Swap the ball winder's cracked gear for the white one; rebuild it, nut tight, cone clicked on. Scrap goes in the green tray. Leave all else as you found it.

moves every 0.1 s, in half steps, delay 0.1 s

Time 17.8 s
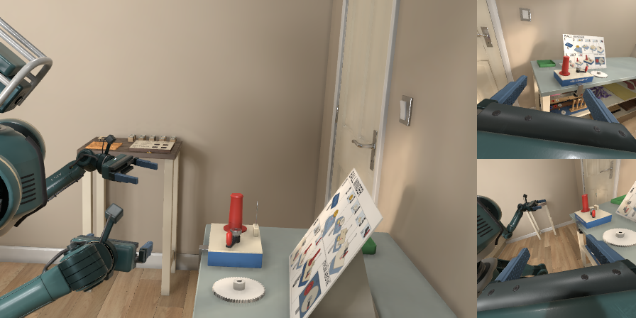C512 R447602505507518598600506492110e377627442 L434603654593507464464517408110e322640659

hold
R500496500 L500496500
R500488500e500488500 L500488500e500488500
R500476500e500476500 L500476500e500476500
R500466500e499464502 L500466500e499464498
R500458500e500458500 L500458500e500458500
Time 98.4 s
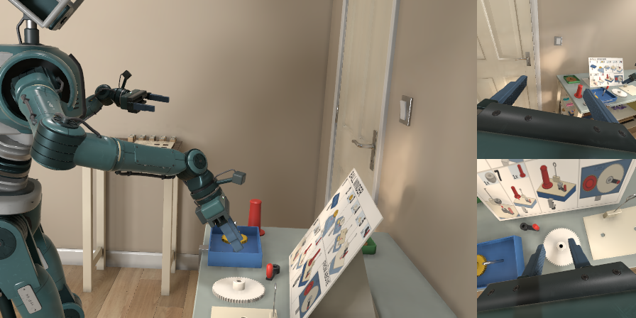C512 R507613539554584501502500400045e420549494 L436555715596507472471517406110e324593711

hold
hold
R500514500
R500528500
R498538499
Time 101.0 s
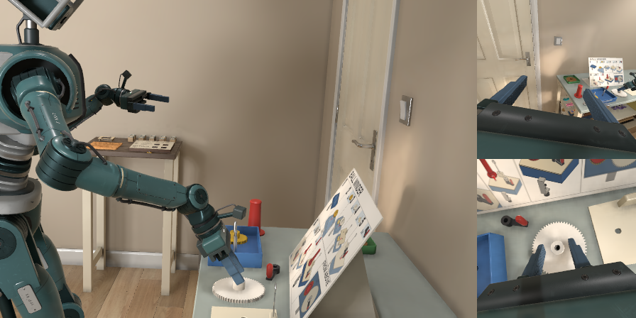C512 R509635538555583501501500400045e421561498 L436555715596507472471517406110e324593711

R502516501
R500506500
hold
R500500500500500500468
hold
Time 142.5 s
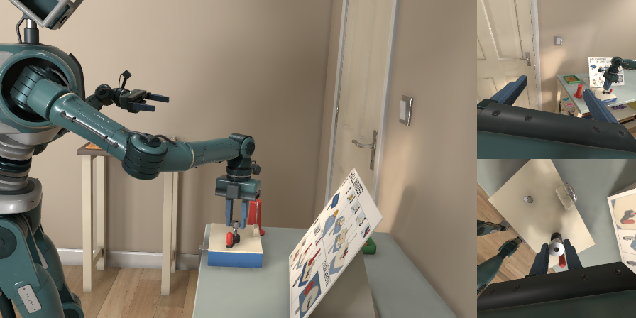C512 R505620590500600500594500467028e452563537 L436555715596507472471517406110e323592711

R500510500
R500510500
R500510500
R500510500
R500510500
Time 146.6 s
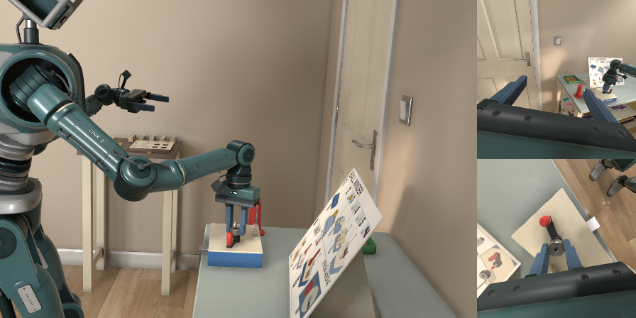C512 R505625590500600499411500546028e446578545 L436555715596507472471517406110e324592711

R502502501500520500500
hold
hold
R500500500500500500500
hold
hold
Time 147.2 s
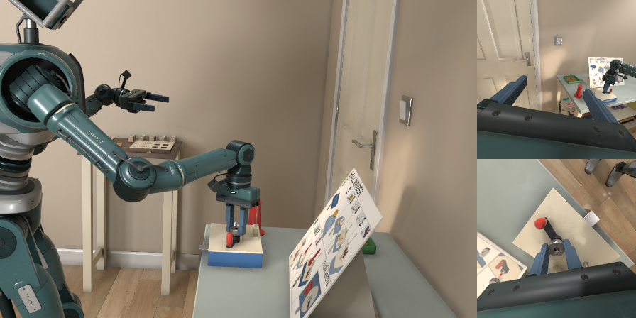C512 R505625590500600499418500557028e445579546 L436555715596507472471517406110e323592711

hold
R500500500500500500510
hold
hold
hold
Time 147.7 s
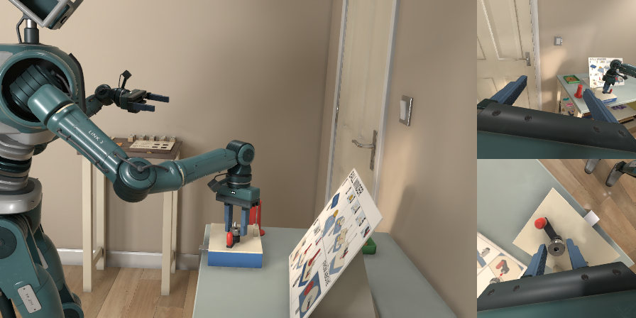C512 R505625590500600499418500557038e445579546 L436555715596507472471517406110e324592711

R500500500500496500500
R500502500500464500500
R502502501500422500500
R502500501500398500500
R500500500499394502500
R498500499499394502500
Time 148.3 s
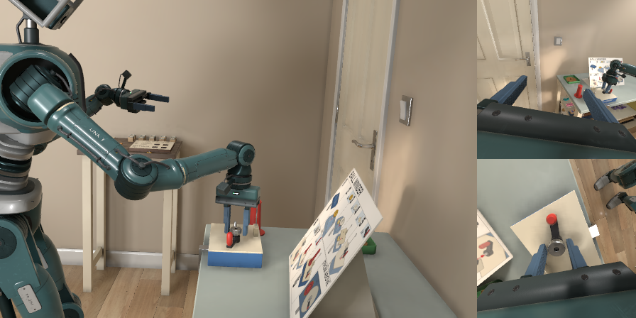C512 R505625590499600499400500504038e447575544 L436555715596507472471517406110e324592711

R500500500500394500500
R501500498500394500500
R500500500500394500500
R500500500500394500500
R500500500502392501500
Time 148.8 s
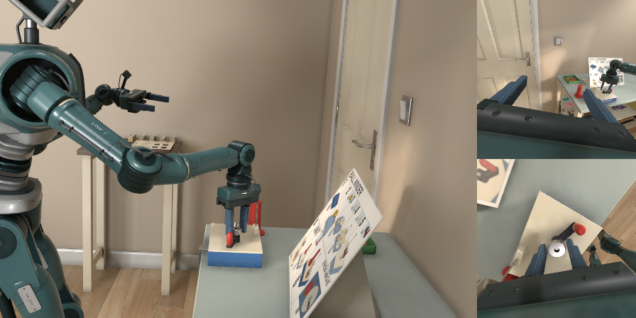C512 R505625590499600499433498426038e449571541 L436555715596507472471517406110e324592711

R500500500502392501500
R500500500500394500500
R500500500500394500500
R500500500500394500500e503492497
R500500500500394500500
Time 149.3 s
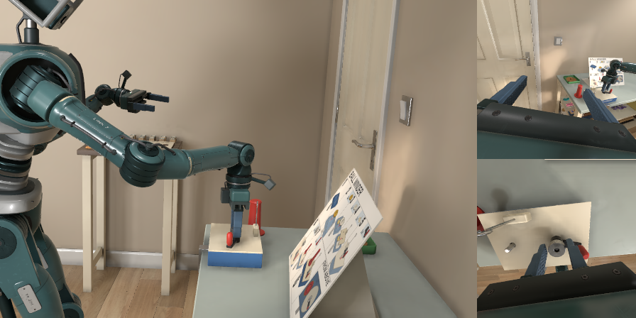C512 R505625590500600499524499403038e451567539 L436555715596507472471517406110e324592711

R498500499500392500500
R500500500500392500500
R502500501500394500500
R500500500502394501500
R500500500502394501500
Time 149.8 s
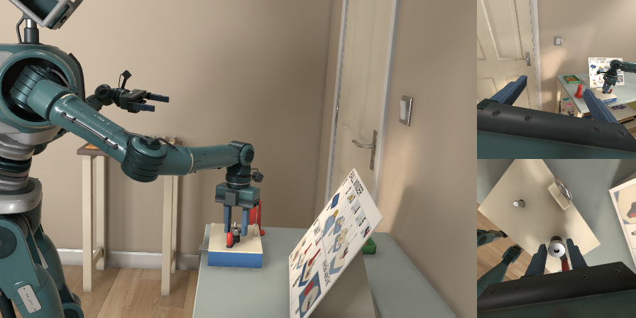C512 R505625590500600499594499465038e452564538 L436555715596507472471517406110e323592711

R500500500500394500500
R500500500500392500500
R500498500500392500500
R500500500500394500500
R498500499500394500500
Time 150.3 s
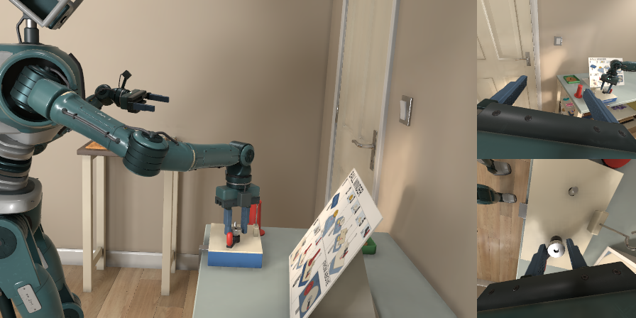C512 R505625590500600500581500559038e453561537 L436555715596507472471517406110e323592711

R500500500500394500500
R500500500500394500500
R500500500500392500500
R500500500500392500500
R500500500500396500500
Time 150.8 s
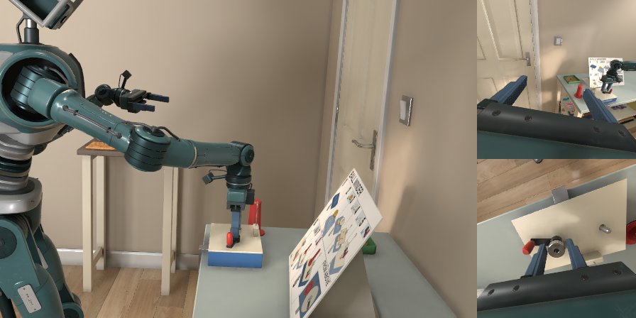C512 R505625590500600500497500600038e454558536 L436555715596507472471517406110e323592711

R500500500499428502500
R500500500500470500500
hold
R500500500500500500477
hold
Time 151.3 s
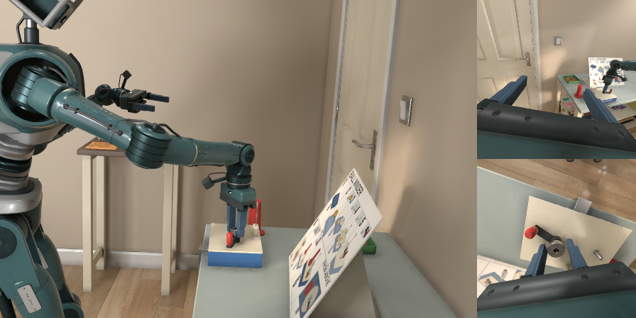C512 R505625590500600500448500585038e454557536 L436555715596507472471517406110e323592711

hold
hold
R500500500500504500500
R500500500500536500500
R500500500500576500500
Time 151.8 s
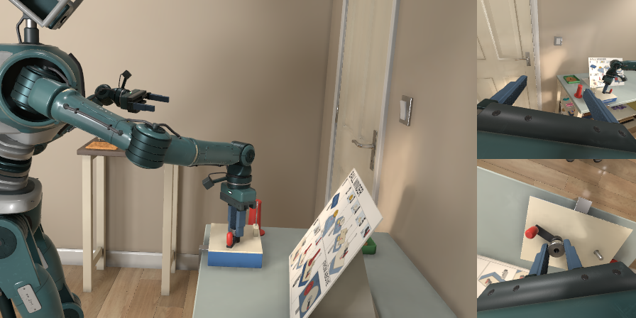C512 R505625590499600500449500586029e454557537 L436555715596507472471517406110e323592711

R499500502500600500500e494516500
R500500500500606500500
R500500500500608500500
R500500500500608500500
R500500500500606500500
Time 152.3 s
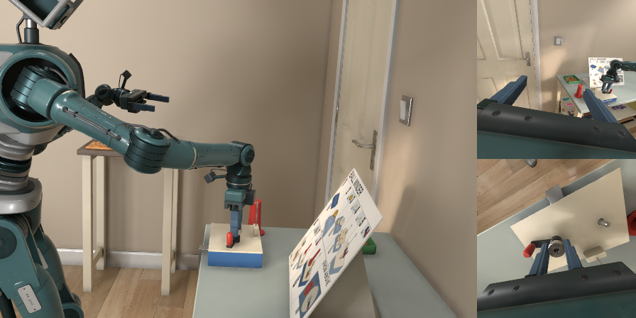C512 R505625590500600500530500595029e453560537 L436555715596507472471517406110e323592711

R500500500500606500500
R500500500500606500500
R500500500500608500500
R500500500500608500500
R500500500500608500500
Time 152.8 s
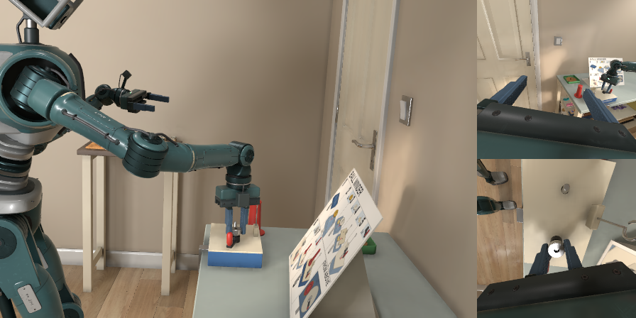C512 R505625590500600500596500529029e452562537 L436555715596507472471517406110e324592711

R500500500500606500500
R500500500500606500500
R500500500500606500500
R500500500500608500500
R500500500500608500500e493518508
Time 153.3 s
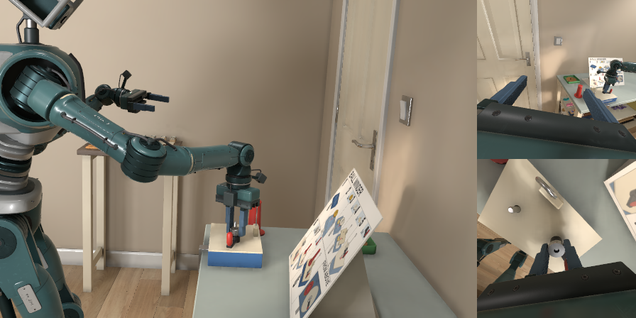C512 R505625590500600499578499437029e451565538 L436555715596507472471517406110e323592711

R500500500500606500500
R500500500500606500500
R500500500500608500500
R500500500500608500500
R500500500500606500500
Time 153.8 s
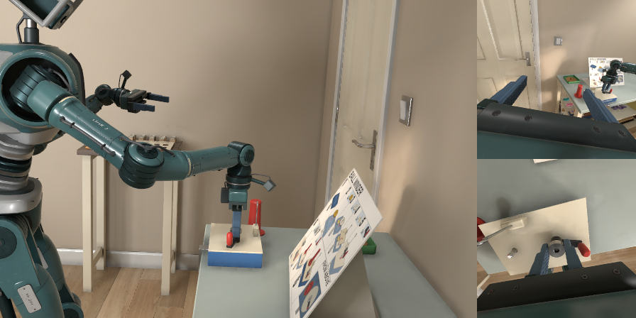C512 R505626590500600499491499400029e450569540 L436555715596507472471517406110e323592711

R499500502500606500500
R499500502500608500500
R499498502500608500500
R499498502500606500500e490522514
R501498502500606500500
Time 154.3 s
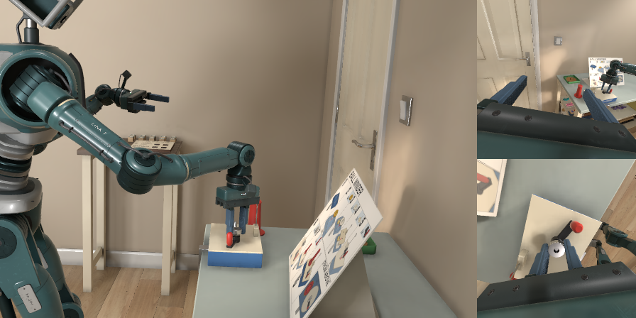C512 R505626590499600499408499460029e448574543 L436555715596507472471517406110e323592711

R501498502500606500500
R501498502501606498500
R501498502501604498500
R501498502500572500500
R502498501500532500500
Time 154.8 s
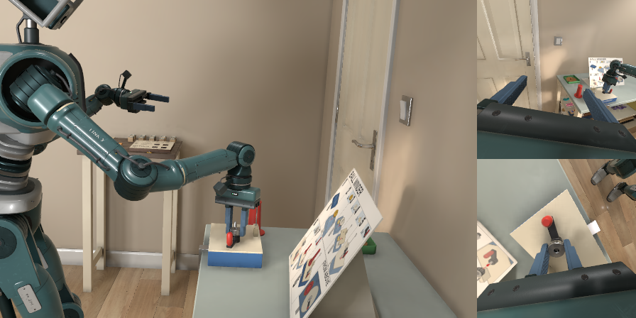C512 R505626590499600499410499544029e446578545 L436555715596507472471517406110e324592711

hold
hold
R501498502501498498510
hold
hold
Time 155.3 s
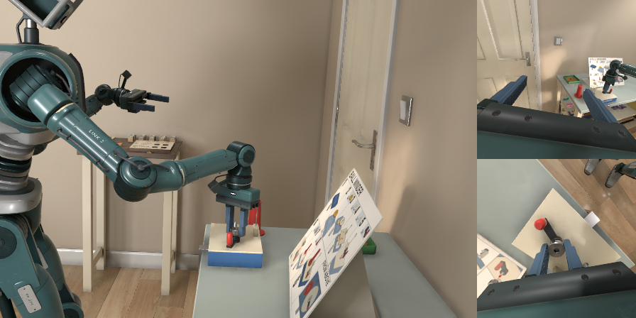C512 R505626590499600499417500556034e445578546 L436555715596507472471517406110e323592711

hold
R501502498500498500500
R501500498500466500500
R500500500500424500500
R500500500500398500500
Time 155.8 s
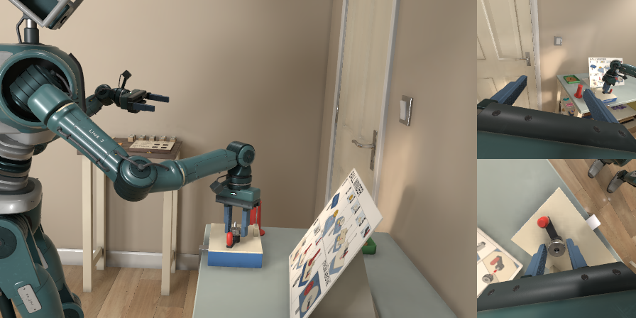C512 R505626590500600499409500541039e446578545 L436555715596507472471517406110e323592711

R500500500499394502500
R500500500499394502500
R500500500500394500500
R498500499502392501500
R498500499502392501500
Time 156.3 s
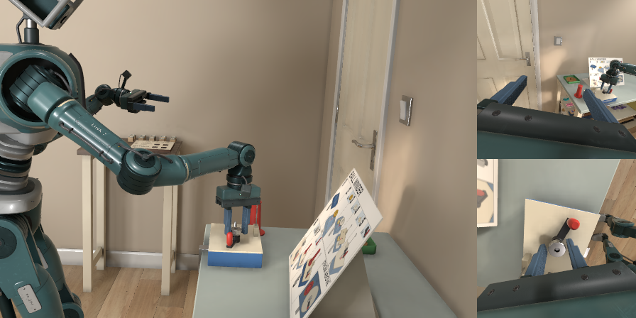C512 R505626590499600499420499440039e449572542 L436555715596507472471517406110e323592711

R500500500500394500500
R500500500500394500500e505490497
R500500500500394500500
R500500500502394501500
R500500500502394501500
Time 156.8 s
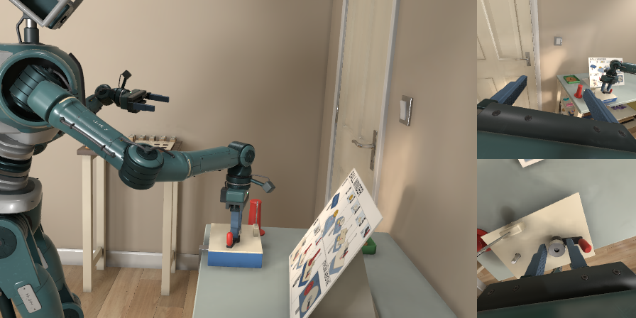C512 R505626590499600499495499400039e450569540 L436555715596507472471517406110e323592711

R501500498500394500500
R500500500500392500500
R500500500500392500500
R500500500500394500500
R500500500502394501500
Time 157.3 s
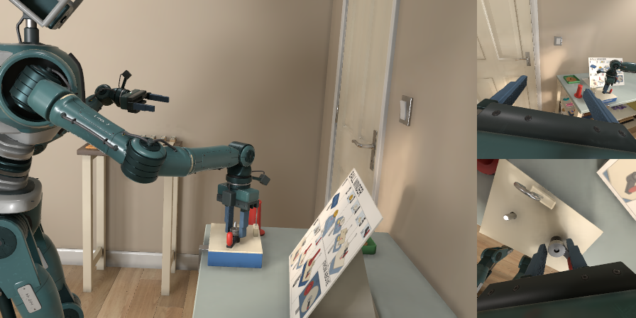C512 R505626590500600499580500440039e451565539 L436555715596507472471517406110e323592711

R500500500502394501500
R500500500500394500500
R500500500500392500500
R500500500500392500500
R500498500500394500500
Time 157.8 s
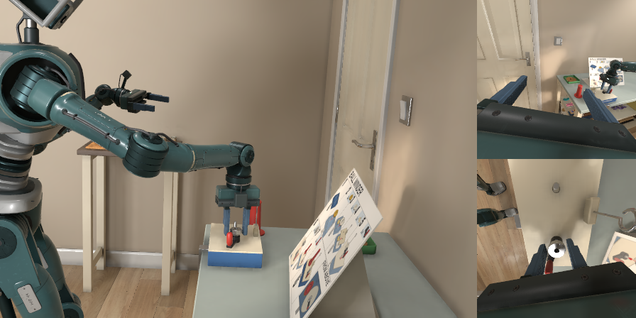C512 R505626590500600499595501533039e453562538 L436555715596507472471517406110e323592711

R500500500500394500500
R500500500501394502500
R500500500501392502500
R500500500500392500500
R500500500500394500500
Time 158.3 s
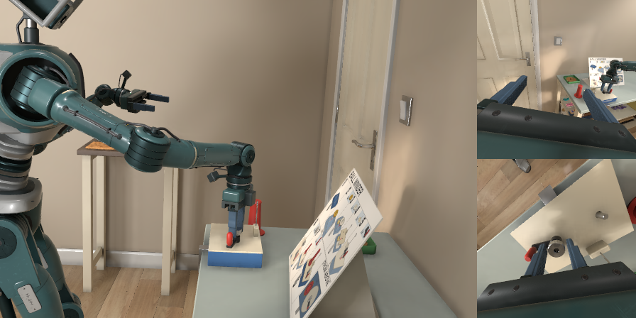C512 R505626590500600499516501599039e454559537 L436555715596507472471517406110e323592711

R500500500500394500500e502498501
R500500500502396501500
R498500499500428500500
R500500500500470500500
hold
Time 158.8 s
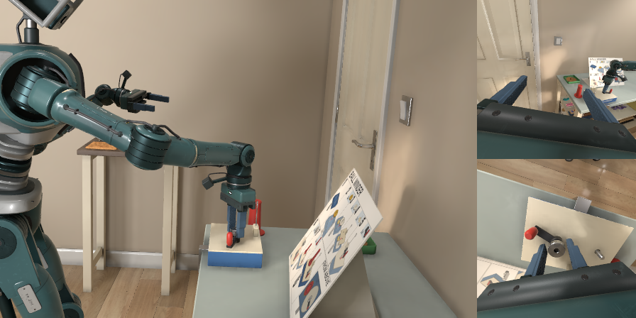C512 R505626590500600499449500586039e454558537 L436555715596507472471517406110e324592711

R499500502500500500477
R500500500
R500500500
hold
R499500502500504500500
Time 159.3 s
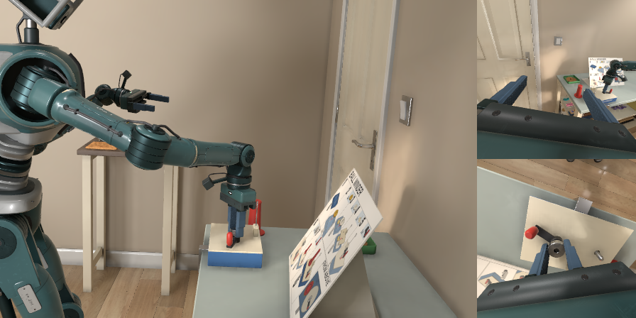C512 R505626590500600499448500586029e454558537 L436555715596507472471517406110e324592711

R499500502500536500500
R500500500500576500500
R500500500500600500500
R500500500500606500500
R500500500500606500500
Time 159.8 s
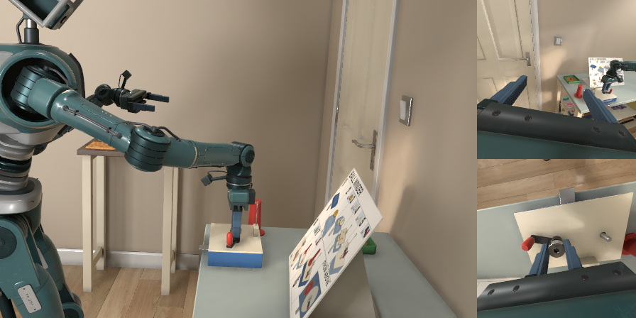C512 R505626590499600500501500600029e454559537 L436555715596507472471517406110e323592711

R500500500500606500500
R500500500498608499500
R500500500498608499500
R500500500500606500500
R500500500500606500500
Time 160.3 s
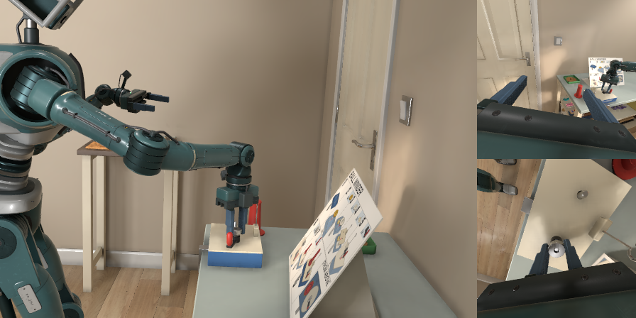C512 R505626590500600500588500547029e453561537 L436555715596507472471517406110e324592711

R500500500498608499500
R500500500498608499500e494518507
R500500500500606500500
R500500500500606500500
R500500500500608500500
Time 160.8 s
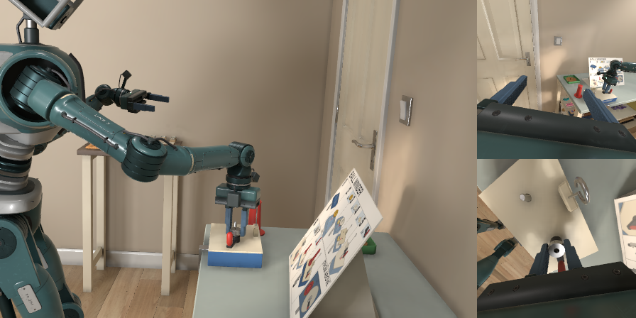C512 R505626590500600499589500454029e452565538 L436555715596507472471517406110e324592711

R500500500500608500500
R500500500500606500500
R500500500500606500500
R500500500500608500500
R500500500500608500500
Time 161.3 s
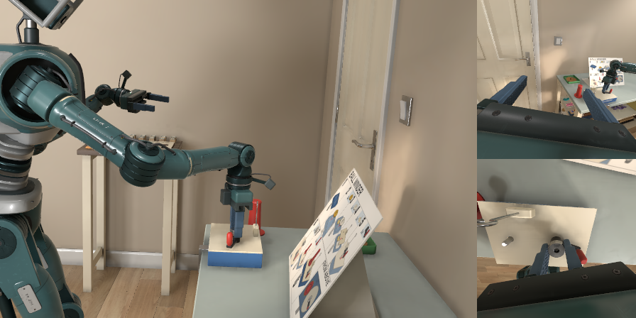C512 R505626590499600499521500402029e451567539 L436555715596507472471517406110e324592711

R500500500500606500500
R499500502500606500500
R499500502500608500500
R499500502500608500500e492520512
R499500502500606500500
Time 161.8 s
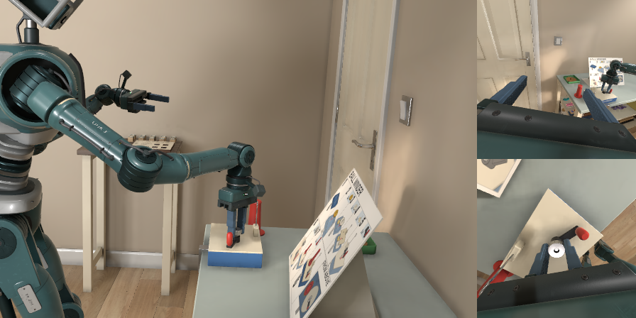C512 R505626590499600500424499435029e448572541 L436555715596507472471517406110e324592711

R499498502500606500500
R501498502500606500500
R501498502500606500500
R501498502500608500500
R501498502500604500500
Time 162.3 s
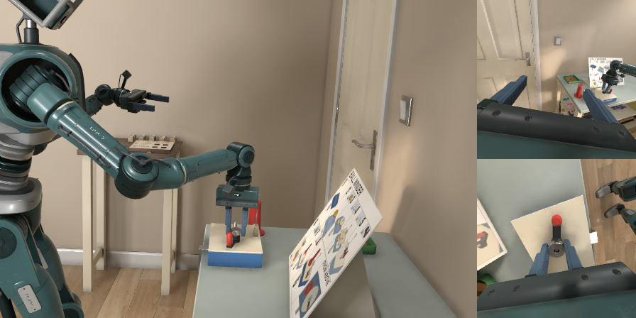C512 R505626590499600499401500517029e447576543 L436555715596507472471517406110e324592711

R501498502500572500500
hold
R501498502500506500500
hold
hold
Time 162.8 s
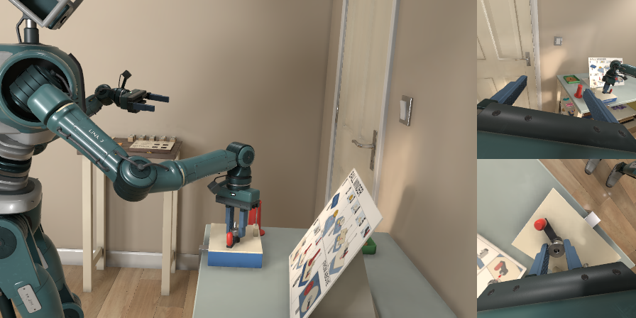C512 R505626590499600499417500556029e446578545 L436555715596507472471517406110e324592711

R501498502500498500510
hold
hold
hold
R501500498500498500500
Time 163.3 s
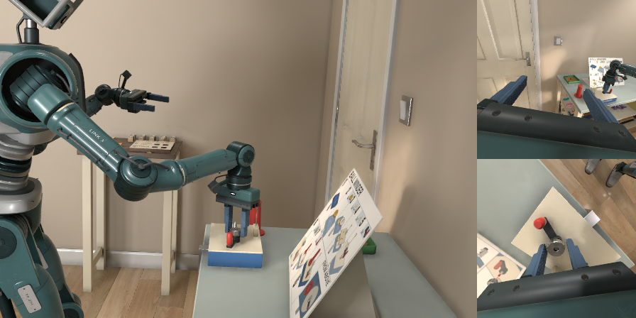C512 R505626590500600499417500556039e446578545 L436555715596507472471517406110e323592711

R501500498500466500500
R500500500500424500500
R500500500500398500500e507488492
R500502500500394500500
R500500500500394500500
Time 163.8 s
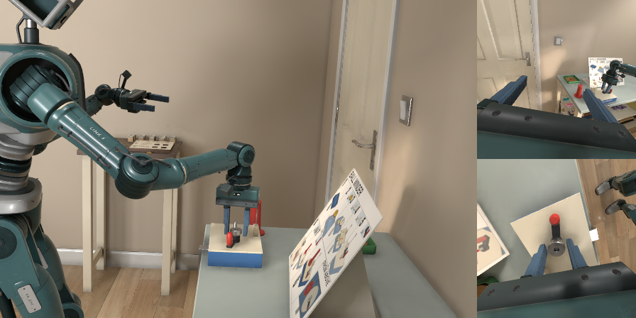C512 R505626590499600499400499494039e447575543 L436555715596507472471517406110e323592711

R501500498500394500500
R500500500499392502500
R500500500499392502500
R500500500502394501500
R498500499502394501500
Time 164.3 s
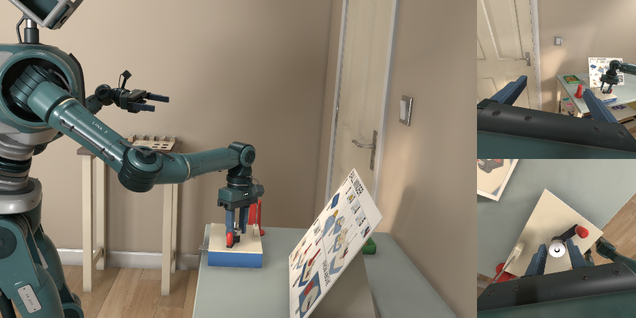C512 R505626590499600499441498419039e449571542 L436555715596507472471517406110e323592711

R498500499500394500500
R500500500500394500500
R500500500500394500500
R500500500502392501500
R500500500502392501500
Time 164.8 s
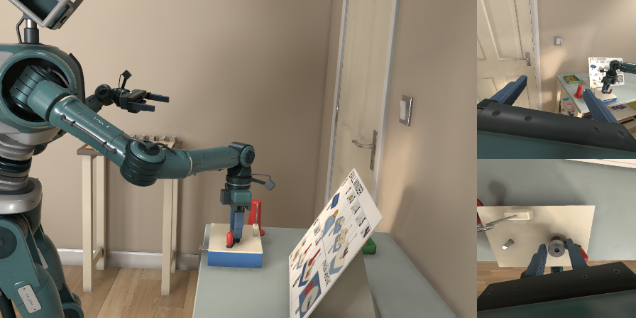C512 R505626590499600499533499406039e451567539 L436555715596507472471517406110e323592711

R500500500500394500500
R500500500500394500500
R500500500500394500500
R500500500502394501500e502494499
R500500500502394501500
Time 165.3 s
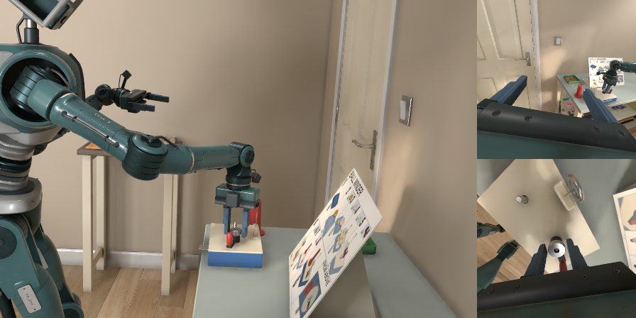C512 R505626590500600499597500475039e452564538 L436555715596507472471517406110e324592711

R500502500500392500500
R500500500500392500500
R500498500500394500500
R500498500500394500500
R500500500499394502500
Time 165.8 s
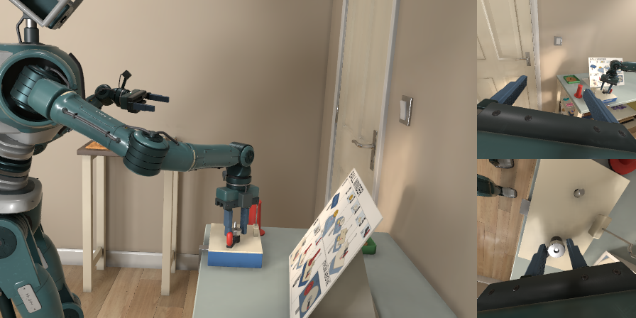C512 R505626590500600499575500566039e453561537 L436555715596507472471517406110e323592711

R500500500501394502500
R500500500502392501500
R500500500500392500500
R500500500500394500500
R500500500500396500500
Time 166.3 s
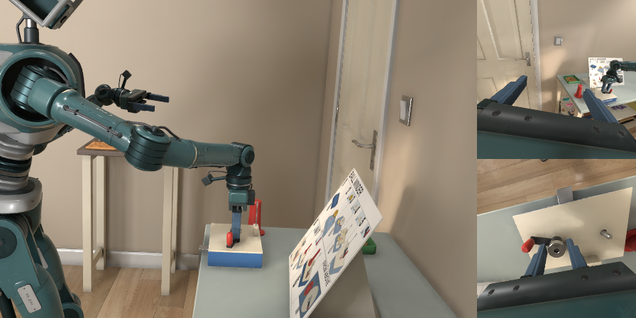C512 R505626590500600499487501599039e454558537 L436555715596507472471517406110e323592711

R500502500500428500500
R500500500500470500500
hold
R500500500500500500477
hold
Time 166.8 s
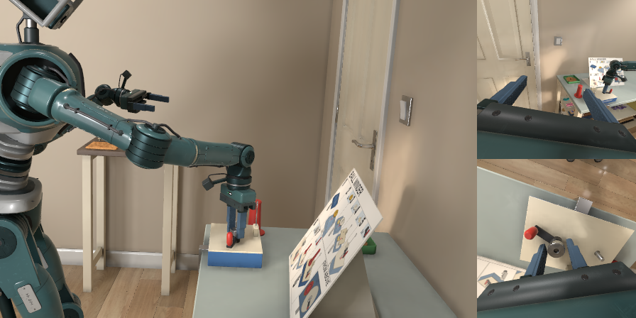C512 R505626590500600499448500586039e454557537 L436555715596507472471517406110e323592711

R500500500
hold
R500500500500504500500
R500500500500536500500
R500500500500576500500
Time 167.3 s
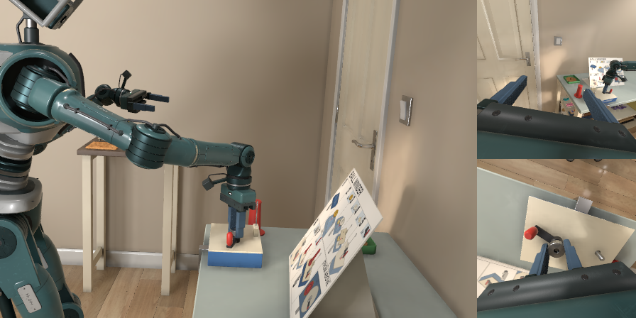C512 R505626590500600499457500590028e454557537 L436555715596507472471517406110e323592711

R500500500500600500500
R500500500500604500500
R500500500500606500500
R500500500500606500500e495516503
R500500500500606500500
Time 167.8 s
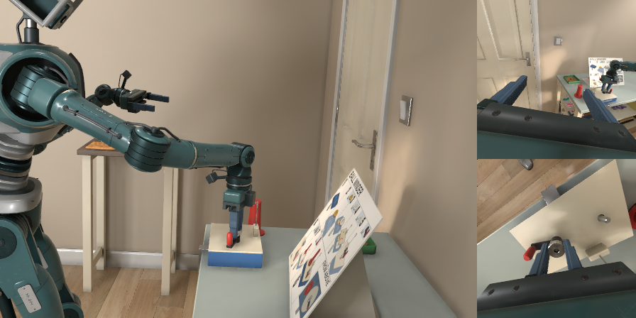C512 R505626590499600500539501592028e454559537 L436555715596507472471517406110e323592711

R500500500500606500500
R500500500498606499500
R500500500498606499500
R500500500500606500500
R500500500500606500500
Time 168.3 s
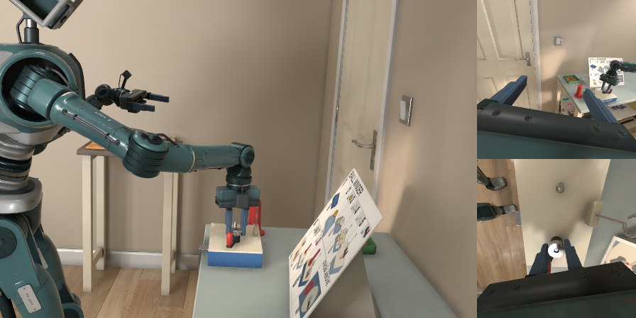C512 R505626590500600499598500521028e453562538 L436555715596507472471517406110e323592711

R500500500500608500500
R500500500500608500500
R500500500500606500500
R500500500500606500500
R500500500500606500500
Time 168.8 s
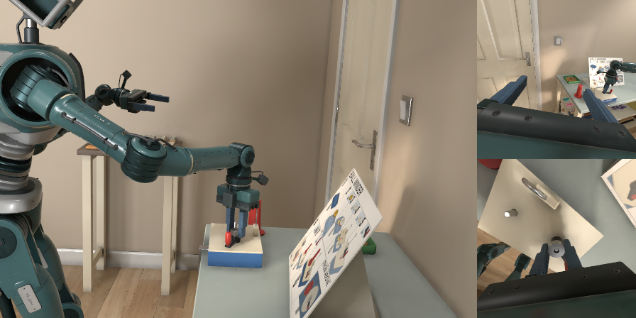C512 R505626590500600499572500431028e451565538 L436555715596507472471517406110e323592711

R500500500500606500500e494518507
R500498500499606502500
R500498500499606502500
R500498500498606499500
R500498500498606499500
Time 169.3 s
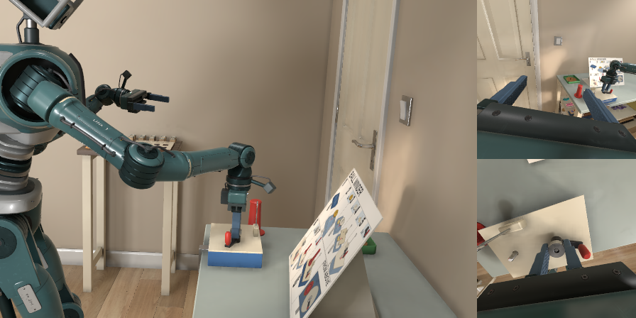C512 R505626590499600499476499403030e450569540 L436555715596507472471517406110e323592711

R499500502500586500500
R500500500500558500500
R500500500500542500500
R500500500500484500500
hold
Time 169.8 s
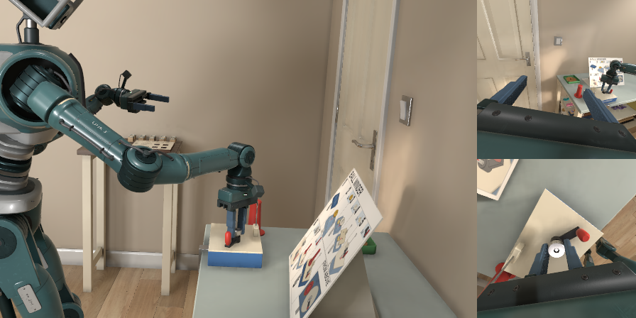C512 R505626590499600499434499425029e449571541 L436555715596507472471517406110e323592711

hold
hold
hold
R500500500500542500500
R500500500500584500500
R500500500500588500500
